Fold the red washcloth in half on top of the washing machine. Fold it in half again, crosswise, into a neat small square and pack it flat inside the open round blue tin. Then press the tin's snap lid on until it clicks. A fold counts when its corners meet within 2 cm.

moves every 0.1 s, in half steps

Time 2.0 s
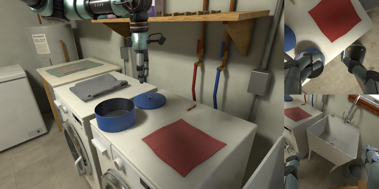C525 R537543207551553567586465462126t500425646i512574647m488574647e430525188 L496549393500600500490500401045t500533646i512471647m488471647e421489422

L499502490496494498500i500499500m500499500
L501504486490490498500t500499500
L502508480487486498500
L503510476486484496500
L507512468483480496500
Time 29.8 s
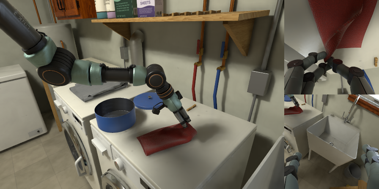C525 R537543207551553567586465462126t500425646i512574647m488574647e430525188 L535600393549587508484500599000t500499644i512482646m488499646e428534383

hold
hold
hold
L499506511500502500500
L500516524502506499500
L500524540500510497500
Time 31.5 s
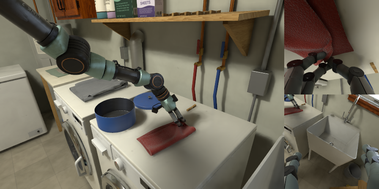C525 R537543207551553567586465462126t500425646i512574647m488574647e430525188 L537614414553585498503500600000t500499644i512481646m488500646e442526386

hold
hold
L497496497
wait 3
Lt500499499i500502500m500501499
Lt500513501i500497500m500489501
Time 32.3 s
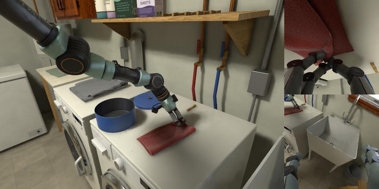C525 R537543207551553567586465462126t500425646i512574647m488574647e430525188 L537614414553585498503500600000t500499644i512481646m488499646e441526386

Lt500527502i500491501m500478501
Lt500531502i500489501m500472501
Lt500526501
Lt500512500m500486500
hold
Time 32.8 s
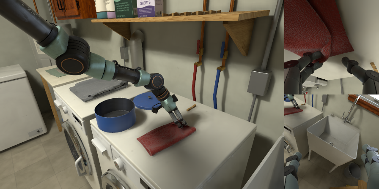C525 R537543207551553567586465462126t500425646i512574647m488574647e430525188 L537614414553585498503500600043t500531645i512470647m488472647e441526386

hold
hold
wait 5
L497490500
L497476500
L497460500
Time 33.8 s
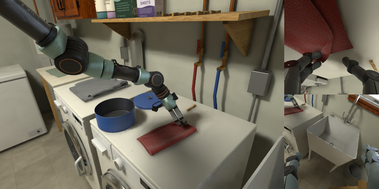C525 R537543207551553567586465462126t500425646i512574647m488574647e430525188 L537611413553585498503500600044t500531646i512470647m488470647e440527387

L496444498500502500500
L491442492498490504500
L484456485495468512500
L482468479490450519500
L482480476488436523500
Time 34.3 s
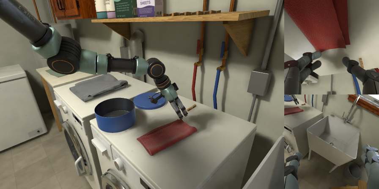C525 R537543207552553567586465462126t500425646i512574647m488574647e430525188 L533599410543590507476504597044t500531646i512470647m488470647e432527391

L482484473487428527500
L478488471487426527500
L475490471488424526500
L474494472488426520500
L474496472492424512500
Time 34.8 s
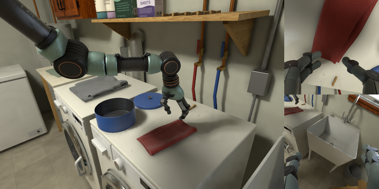C525 R537543207551553567586465462126t500425646i512574647m488574647e430525188 L527598403513598515418502558044t500531646i512470647m488470647e441528383

L472498474495422504500
L474500472500420497500
L472504474502420496500
L475504474502424496500
L476504475502430496500
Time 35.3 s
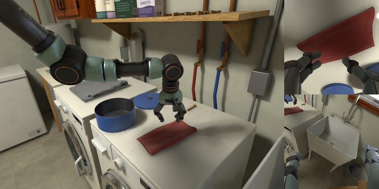C525 R537543207552553567586465462126t500425646i512574647m488574647e430525188 L520598396501598521401504488044t500531646i512470647m488470647e440531378

L480502480502444496500
L487502488502460499500
L491502492500474500500
L495500497500488500500
hold
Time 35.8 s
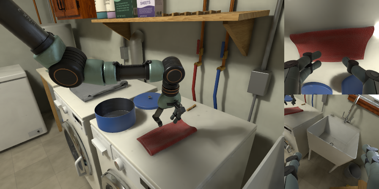C525 R537543207551553567586465462126t500425646i512574647m488574647e430525188 L518599393496598521408505461044t500531646i512470647m488470647e441533375

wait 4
L498496501
hold
L498498501
hold
hold
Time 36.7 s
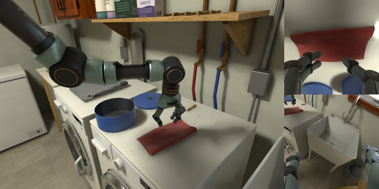C525 R537543207551553567586465462126t500425646i512574647m488574647e430525188 L518599393496598521408505462044t500531646i512470647m488470647e441532375

L499498508500490500500
L500498516500478500500
L499498514500482500500
hold
hold
hold
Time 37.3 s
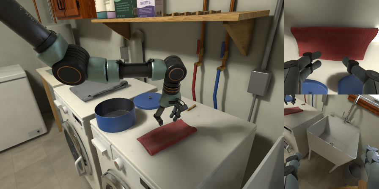C525 R537543207551553567586465462126t500425646i512574647m488574647e430525188 L518599396494598521413505452044t500531646i512470647m488470647e443531376

L499518498502498499500
L502538499500496500500
L500552497499496498500
L499556498499496498500
L499544498
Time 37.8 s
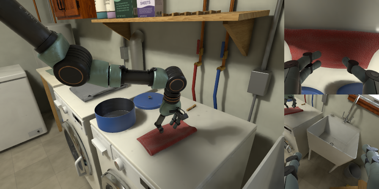C525 R537543207551553567586465462126t500425646i512574647m488574647e430525188 L519610395494598520414505449044t500531646i512470647m488470647e446531373

L499526498
L497510500
hold
hold
hold
hold
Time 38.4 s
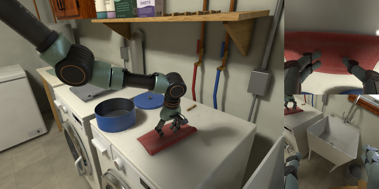C525 R537543207551553567586465462126t500425646i512574647m488574647e430525188 L519614395494598520414505449044t500531646i512470647m488470647e448530371

L498502501
L498506501
L497506500
L497506500
L497508500501500502500
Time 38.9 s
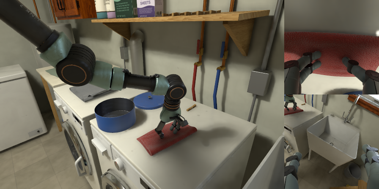C525 R537543207552553567586465462126t500425646i512574647m488574647e430525188 L519616396494598520414505449044t500531646i512470647m488470647e449530371

L497508500
L497506500
L497508500
L497498500t500499500
hold
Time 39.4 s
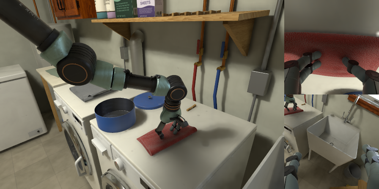C525 R537543207552553567586465462126t500425646i512574647m488574647e430525188 L519616395493598521414505449044t500531645i512470647m488470647e450529370

hold
hold
hold
hold
Lt500495500i500505500m500505500
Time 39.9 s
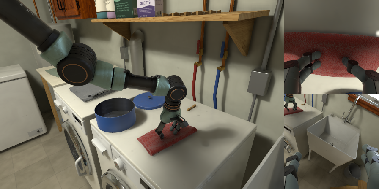C525 R537543207552553567586465462126t500425646i512574647m488574647e430525188 L519616395493598521414505449043t500531645i512470647m488470647e450529370

L498502501
L498504501t500495500i500505500m500505500
Lt500495500i500505500m500505500
L494504500t500495500i500505500m500505500
Lt500495500i500505500m500505500
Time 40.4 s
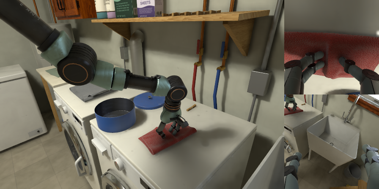C525 R537543207552553567586465462126t500425646i512574647m488574647e430525188 L519617396493598521414505449030t500523645i512476647m488478647e450529370

L496504501t500495500i500505500m500505500
Lt500495500i500505500m500505500
L496506501t500495500i500505500m500505500
Lt500495500i500505500m500505500
Lt500495500i500505500m500505500
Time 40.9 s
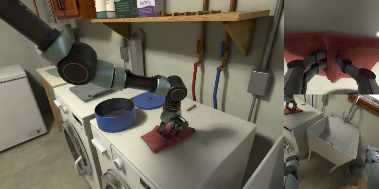C525 R537543207552553567586465462126t500425646i512574647m488574647e430525188 L519617396494598521414505449017t500516645i512481646m488484647e450529370

Lt500496500i500505500m500505500
Lt500496500m500506500
Lt500495500i500504500m500506499
Li500504500m500506499
Lt500495500i500504500m500506499
Lt500499500i500504501m500506500
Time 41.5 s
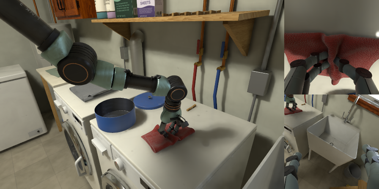C525 R537543207552553567586465462126t500425646i512574647m488574647e430525188 L519617396494598521414505449007t500512646i512485646m488490647e450529370

Li500505500m500506499
Li500505500m500508499
Li500501499m500508498
L492506499m500508499
Lt500494498i500504499m500506498
Lt500488495i500509497m500510495
Lt500483492i500513495m500514492
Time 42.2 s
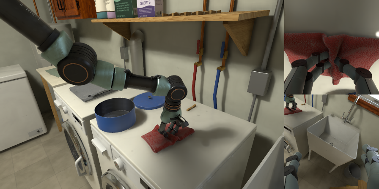C525 R537543207552553567586465462126t500425646i512574647m488574647e430525188 L519616396494598521414505449005t500512646i512488646m488493648e450529370

Lt500482491i500513495m500515492
hold
hold
hold
L496486501
L494472500
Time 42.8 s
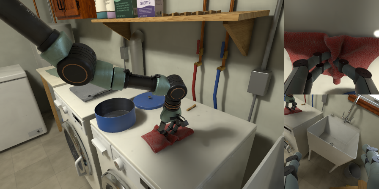C525 R537543207551553567586465462126t500425646i512574647m488574647e430525188 L519615396493598521414505449001t500511645i512491645m488493647e450529370

L494454500
L496436501t500484493
L497428500
L496432498
L497438500
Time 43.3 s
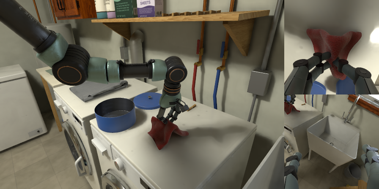C525 R537543207551553567586465462126t500425646i512574647m488574647e430525188 L518598395493598521414505449001t500510645i512491645m488493647e443531375

L497448500
L497458500
L497470500
L497484500
hold
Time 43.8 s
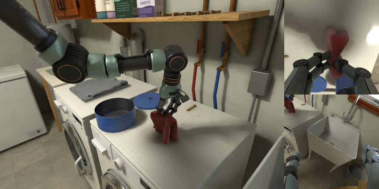C525 R537543207551553567586465462126t500425646i512574647m488574647e430525188 L518590395493598521414505449001t500510645i512491645m488493647e442530378

hold
hold
hold
hold
L485488489499498498500
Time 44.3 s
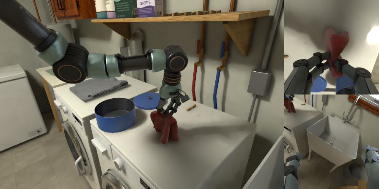C525 R537543207551553567586465462126t500425646i512574647m488574647e430525188 L518590395493598520414505449001t500510645i512491645m488493647e442530378

L472478477496496498500
L454472465492496497500
L440470454490494495500
L432480448492492497500
L429492448490494498500
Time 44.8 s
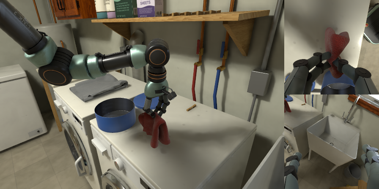C525 R537543207551553567586465462126t500425646i512574647m488574647e430525188 L504584383496599514417504444001t500510645i512491645m488493647e429533383

L426498445489494496500
L429500445489492496500
L428502446490492498500
L429502448490494498500
L429506445487494498500
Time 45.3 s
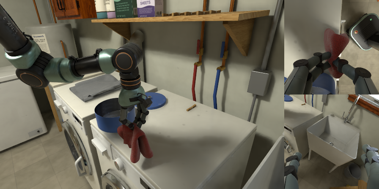C525 R537543207551553567586465462126t500425646i512574647m488574647e430525188 L484585368499600504421502439001t500510645i512491645m488493647e410535385

L432516448489494496500
L445538460493496498500
L463560472
L491570492501500502500
L517566514504500505500
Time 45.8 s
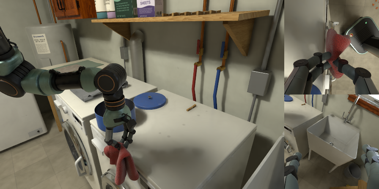C525 R536543207552553567586465462126t500425646i512574647m488574647e431525188 L475599360499600501423500437001t500510645i512491645m488493647e397539377

L544550536505500506500
L561528550507500505500
L567514556508500503500
L567510556507500505500
L567510556507500505500
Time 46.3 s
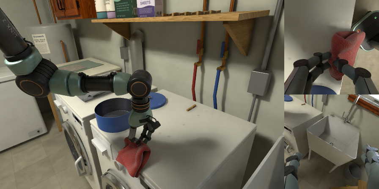C525 R537543207552553567586465462126t500425646i512574647m488574647e430525188 L492606374493600507423499437001t500510645i512491645m488493647e415539376

L567514553510500505500
L567518553510500505500
L564522550507500505500
L559522547508500503500
L548520538507500502500
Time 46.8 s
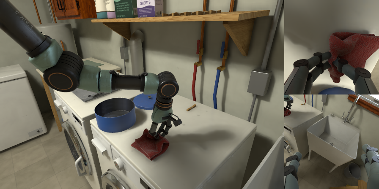C525 R537543207552553567586465462126t500425646i512574647m488574647e430525188 L510612388488598514423500437001t500510645i512491645m488493647e438535373

L536514530504500502500
L523508520504500502500
L509502511
hold
hold
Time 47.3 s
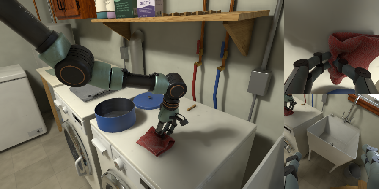C525 R537543207552553567586465462126t500425646i512574647m488574647e430525188 L514614392487598516422500437001t500510645i512491645m488493647e447531371

hold
hold
Lt500493496i500502498m500506496
Lt500509499i500489501m500489499
Lt500520500i500480501m500479499
Lt500522501i500480501m500477500
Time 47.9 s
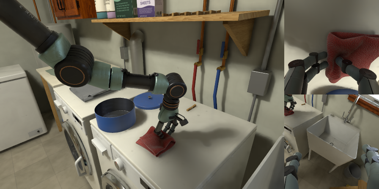C525 R537543207551553567586465462126t500425646i512574647m488574647e430525188 L514614392487598516422500437016t500517644i512483646m488485646e447531371

Lt500517501m500483500
Lt500507500i500494500m500493500
Lt500501500
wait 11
L498488501
L498478501
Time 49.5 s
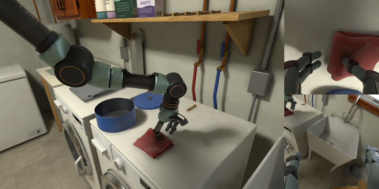C525 R537543207551553567586465462126t500425646i512574647m488574647e430525188 L515613392487598516422500437044t500531645i512470646m488470647e447531371

L497466500
L496456498
L490454495499500498500
L484456490495500494500
L470470486482500479500
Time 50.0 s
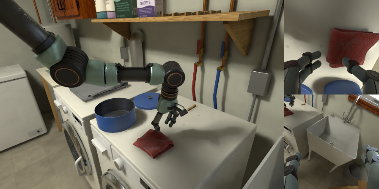C525 R537543207551553567586465462126t500425646i512574647m488574647e430525188 L513602391489598515423501437044t500531645i512470646m488470647e440533376

L459482480467502465500
L451488476462504462500
L450492472461504460500
L459496474467502468500
L472498479476500478500
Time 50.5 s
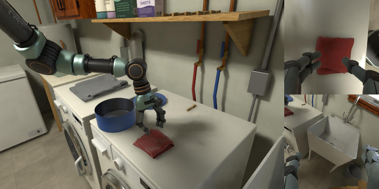C525 R536542207552553567586465462126t500425646i512574647m488574647e430525188 L502599383522596484422508438044t500531645i512470646m488470647e412527397

L485498489485500486500
L496498495
hold
hold
hold
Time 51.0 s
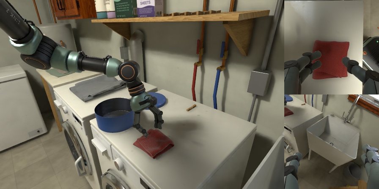C525 R537543207551553567586465462126t500425646i512574647m488574647e431525188 L501599381528594479423509437044t500531645i512470646m488470647e408524401

L496498501
hold
L496500501
hold
hold
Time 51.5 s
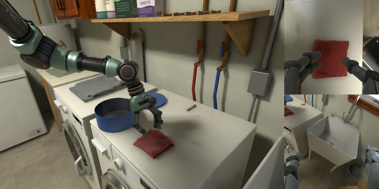C525 R537543207551553567586465462126t500425646i512574647m488574647e430525188 L500599382528594478423508437044t500531645i512470646m488470647e407524401

L499506498504498505500
L497514497509498511500
L498524494513498518500
L498532491515496521500
L498536491512498514500
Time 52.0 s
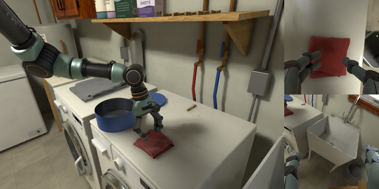C525 R537543207552554567586465462126t500425646i512574647m488574647e430525188 L500604381519597485423505436044t500531645i512470646m488470647e412531392

L496536495505500506500
L497528500
L498518501
L497508500
L497502500
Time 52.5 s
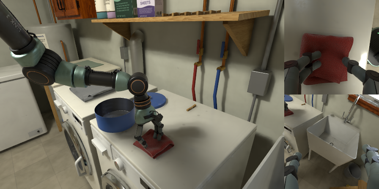C525 R537543207552553567586465462126t500425646i512574647m488574647e430525188 L500612380514598489423504436044t500531645i512470646m488470647e414534387

hold
hold
hold
hold
L500498500
hold
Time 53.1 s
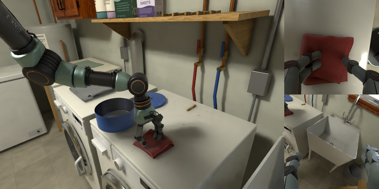C525 R537543207552553567586465462126t500425646i512574647m488574647e430525188 L500612380514598489423504436044t500531645i512470646m488470647e414534387

hold
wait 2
L498502501
L498508501
L497508500502498499500
L497508500
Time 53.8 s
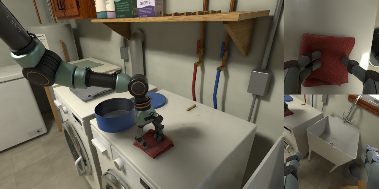C525 R537543207551553567586465462126t500425646i512574647m488574647e430525188 L500613380515598490424504436044t500531645i512470646m488470647e415535386

L497508500
L497508500
L497508500
L497508500
hold
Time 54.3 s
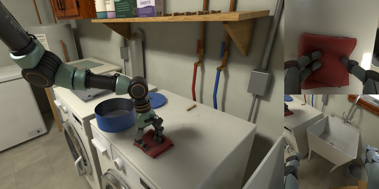C525 R537543207552553567586465462126t500425646i512574647m488574647e430525188 L500615380515598490424505435043t500531645i512470646m488470646e415535385

L498498501
Lt500501501
hold
Li500500501
hold
hold
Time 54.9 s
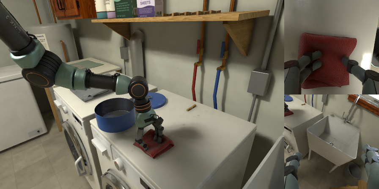C525 R537543207552553567586465462126t500425646i512574647m488574647e430525188 L500615380515598490424505435043t500531646i512470647m488470646e415535385

Lt500495500i500504500m500504500
L496502501t500494500i500506500
L497504500
Lt500494500i500506500m500505501
Lt500494500i500506500
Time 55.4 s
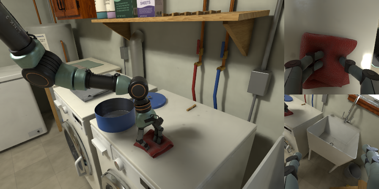C525 R537543207552553567586465462126t500425646i512574647m488574647e430525188 L501615380515598490424505435032t500524646i512476647m488474647e415535385

L494504500i500506499m500505500
Lt500494500i500506500m500506500
Lt500494500i500506500m500506500
L497506500t500494500i500506500m500506500
Lt500494499i500507499m500506499
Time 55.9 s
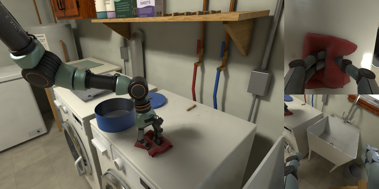C525 R537543207552553567586465462126t500425646i512574647m488574647e430525188 L501615380515598490424505435021t500518646i512481648m488479647e415535385

Lt500493499i500508499m500506499
Lt500498499m500506500
Li500507499
Lt500494498i500505498m500503499
Lt500487495i500509496m500507497
Lt500482492i500513494m500511495
Lt500482492i500514494m500512496
